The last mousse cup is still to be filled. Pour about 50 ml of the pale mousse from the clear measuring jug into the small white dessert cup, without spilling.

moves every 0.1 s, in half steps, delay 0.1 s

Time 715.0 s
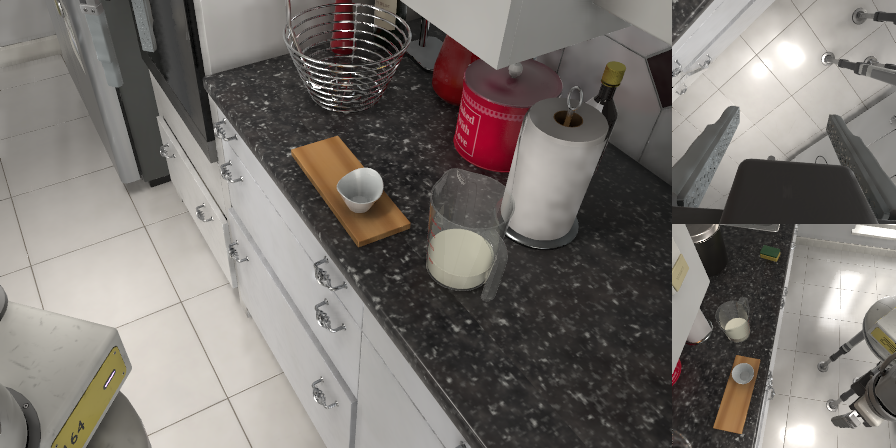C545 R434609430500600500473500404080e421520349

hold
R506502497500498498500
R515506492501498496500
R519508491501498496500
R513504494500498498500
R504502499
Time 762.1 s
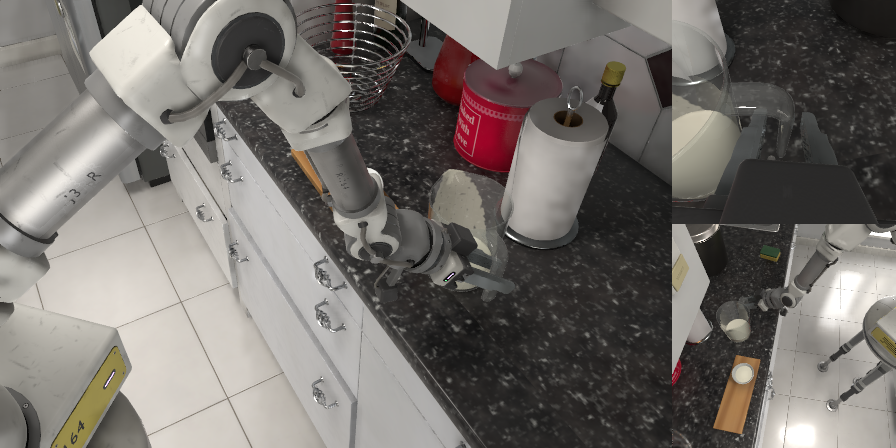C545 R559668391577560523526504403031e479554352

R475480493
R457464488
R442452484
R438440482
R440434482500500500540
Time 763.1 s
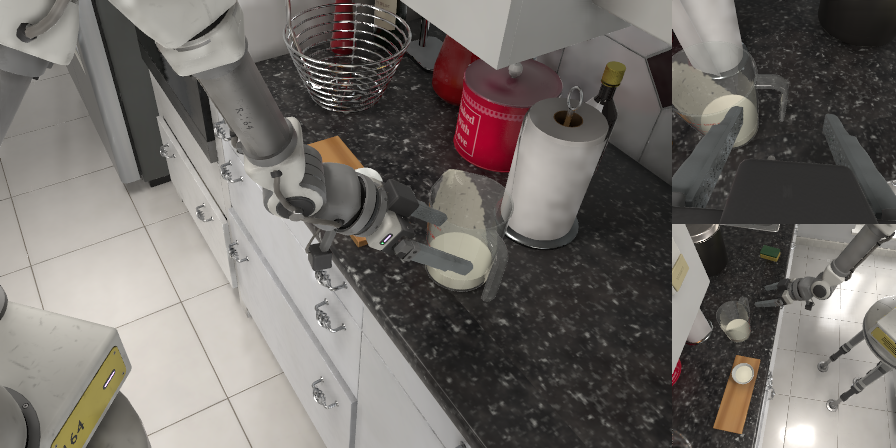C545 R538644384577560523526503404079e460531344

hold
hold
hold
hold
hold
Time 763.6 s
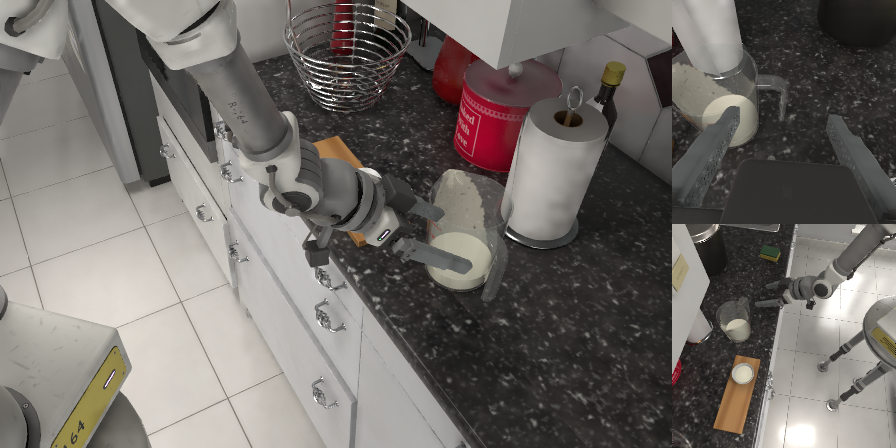C545 R537643384577560523526503403080e458530343

hold
hold
hold
hold
hold
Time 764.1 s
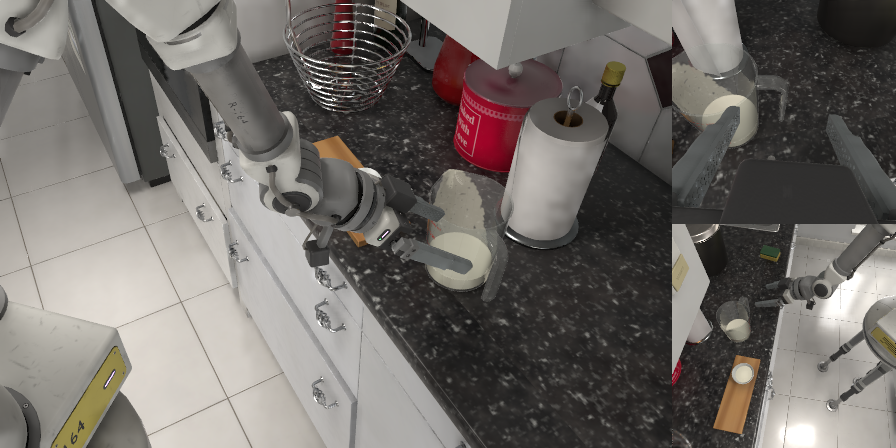C545 R537643384577560523526503403080e458530343

hold
hold
hold
hold
hold
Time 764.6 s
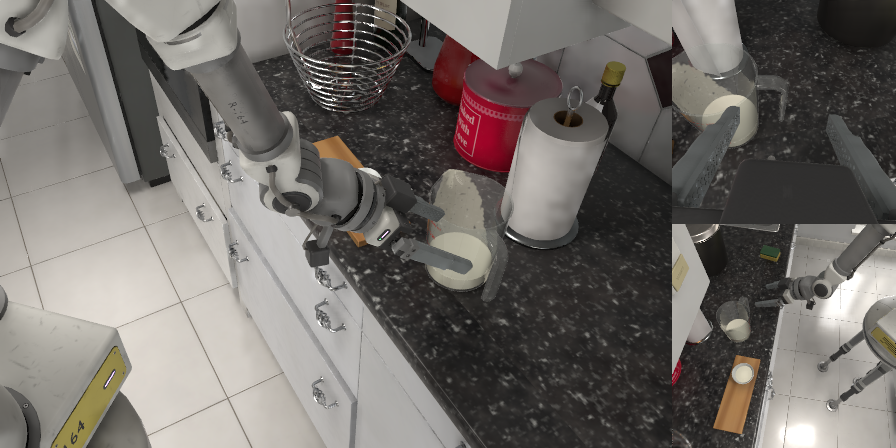C545 R537643384577560523526503403080e458530343

hold
hold
hold
hold
hold
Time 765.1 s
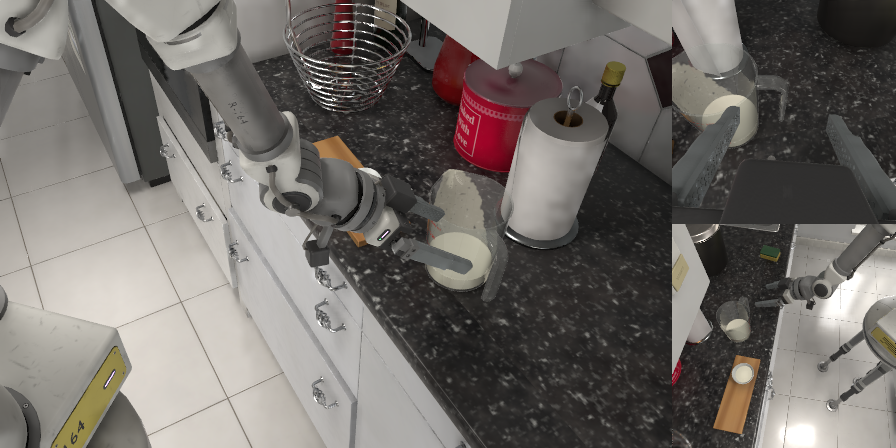C545 R537643384577560523526503403080e458530343

done
